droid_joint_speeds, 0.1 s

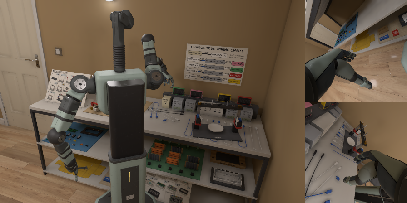R joints 138 3 -23 100 32 -59 102, 377 -447 1052, 0 0 -100, -86 -52 0, 55, tips 13 5 104, 20 73 105, 5 73 105, -8 34 56. L joints 154 146 -44 65 -26 -1 -131, 167 303 527, 1 -2 -100, -100 0 -1, 81, tips 13 10 103, 18 -89 104, 3 -90 105, -11 -90 102. Torso joints 783. Base. Camera -1104 223 1620, 86 -32 -40, -33 -94 3

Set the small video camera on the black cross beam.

[0.09, -0.49, 0.45, 0.48, -0.18, 0.70, -0.27, 0.31, 0.000, 0.000, 0.000, 0.000, 0.000, 0.000, 0.000, 0.000, 0.000, 0.000, 0.000, 0.000, 0.00, 0.00, 0.00, 0.01, 0.00, 0.00, 0.00, 0.00, 0.000, 0.000, 0.000, 0.000, 0.000, 0.000, 0.000, 0.000, 0.000, 0.000, 0.000, 0.000, 0.000, 0.000, 0.000, 0.00]
